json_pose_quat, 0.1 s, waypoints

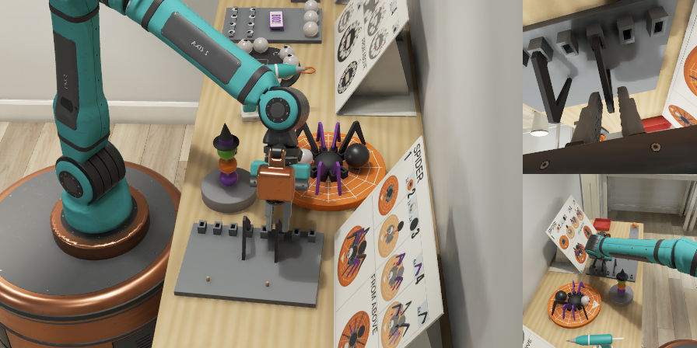R 602 -384 881, 2 -56 -83, 100 3 0, 20. Camera 798 -1572 2042, -14 75 -65, 99 16 -3
{"arm": {"position": [0.602, -0.384, 0.881], "rotation": [0.210, 0.665, 0.687, -0.204], "gripper": 0.020}}

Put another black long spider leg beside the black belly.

{"arm": {"position": [0.602, -0.383, 0.882], "rotation": [0.209, 0.666, 0.686, -0.204], "gripper": 0.000}}
